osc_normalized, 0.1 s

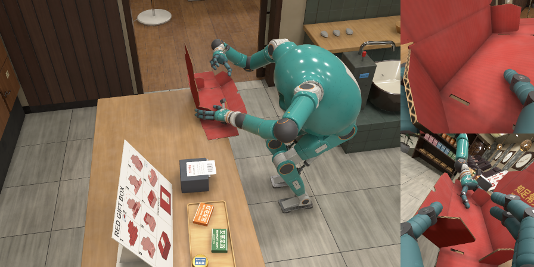R 426 -147 107, 6 100 -7, 78 0 63, 69, tips 0 -45 146, 12 41 147, -12 41 147. L 544 71 27, 59 -77 -23, -81 -55 -23, 106, tips 0 62 145, 12 -61 146, -12 -61 147. Base. Camera 741 1617 1218, -8 -75 -65, -99 14 -4

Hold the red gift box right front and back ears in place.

[0.077, 0.009, 0.000, 0.012, 0.105, 0.008, -0.10, 0.000, 0.000, 0.000, 0.000, 0.002, -0.006, 0.000, 0.000, 0.000, 0.000, 0.000, 0.000, 0.000, 0.000, 0.000, -0.65, 0.000, 0.000, 0.000, 0.000, 0.000, 0.000, 0.000, 0.000, 0.000, 0.000, 0.000, 0.000]
